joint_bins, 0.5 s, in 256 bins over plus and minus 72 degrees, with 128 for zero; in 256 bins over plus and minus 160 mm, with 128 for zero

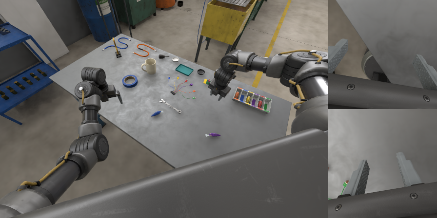R joints 72 51 -96 82 -69 -21 1, 534 -469 75, 11 -19 -98, -87 -50 0, 48. L joints 37 -9 1 73 -22 -112 25, 613 161 117, 0 0 -100, 0 -100 0, 110. Torso joints 900. Base. Camera 118 -18 723, 53 -14 -84, -26 -97 0

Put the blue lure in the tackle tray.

135 105 119 131 122 136 168 111 128 128 128 128 128 128 128 255 127 128 128 128
